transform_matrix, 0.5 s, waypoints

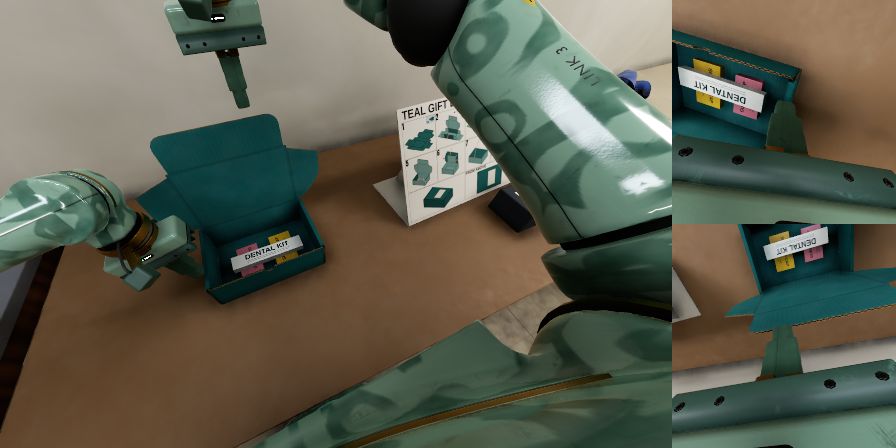R 594 -59 346, -1 0 -100, 1 100 0, 0. L 457 125 119, 0 -22 -98, -1 98 -22, 0. Base. Head -25 52. Camera 159 -31 526, 56 -26 -79, -42 -91 0
right matrix: -1.000 0.010 -0.008 0.594 0.010 1.000 -0.004 -0.059 0.008 -0.004 -1.000 0.346; gripper: 0.000
left matrix: -1.000 -0.011 -0.004 0.457 -0.010 0.976 -0.219 0.125 0.007 -0.219 -0.976 0.119; gripper: 0.000
base: 0.000 0.000 0.000
head: -0.436 0.908

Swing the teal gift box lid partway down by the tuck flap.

right matrix: -1.000 0.011 0.005 0.599 0.011 1.000 -0.004 -0.057 -0.005 -0.004 -1.000 0.348
left matrix: -1.000 -0.006 -0.005 0.457 -0.005 0.976 -0.218 0.125 0.006 -0.218 -0.976 0.119
head: -0.433 0.908
